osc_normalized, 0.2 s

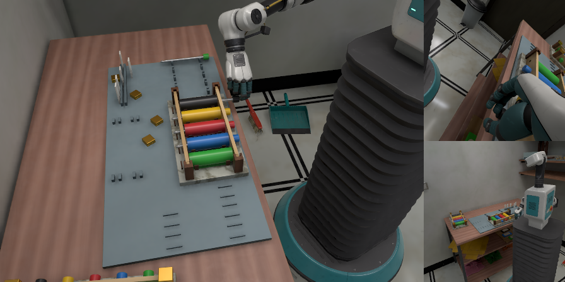R 338 -322 875, 0 0 -100, 34 94 0, 14, tips 15 33 124, 23 61 125, 7 61 125, -10 40 66, -21 39 59. Base. Camera 873 416 1621, -34 -59 -73, -86 50 -1

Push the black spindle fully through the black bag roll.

[0.050, -0.016, -0.001, 0.000, 0.000, 0.000, 0.71, 0.000, 0.000, 0.000, 0.000, 0.000, 0.000, 0.000, 0.000, 0.000, 0.000, 0.000, 0.000, 0.000, 0.000, 0.000, 0.000, 0.000, 0.000]
